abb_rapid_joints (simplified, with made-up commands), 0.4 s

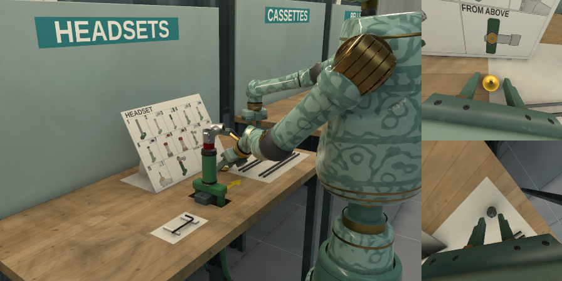R joints 53 58 -60 67 99 -90 -102, 482 -490 858, 1 1 -100, -71 -70 -1, 28. L joints 44 -13 -75 55 14 -57 -111, 509 -170 818, 63 -32 -71, -47 -89 -1, 51. Torso joints 381. Base. Camera 55 1083 1349, 36 -88 -30, -93 -37 -1
T_ROB_R: MoveAbsJ [52.8,57.6,-59.6,67.4,99.4,-89.6,-102.1], v10, fine, tool0;
T_ROB_R: g_MoveTo 28.2;
T_ROB_L: MoveAbsJ [44.4,-12.7,-74.8,55.2,14.5,-57.1,-111.1], v10, fine, tool0;
T_ROB_L: g_MoveTo 51.4;
Set_torso [381.0];
Set_base [0.0,0.0,0.0];

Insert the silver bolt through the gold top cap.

T_ROB_R: MoveAbsJ [52.8,57.6,-59.6,67.3,99.4,-89.6,-102.1], v10, fine, tool0;
T_ROB_L: MoveAbsJ [44.4,-12.8,-74.8,55.0,14.4,-57.0,-111.0], v10, fine, tool0;
T_ROB_L: g_MoveTo 24.2;
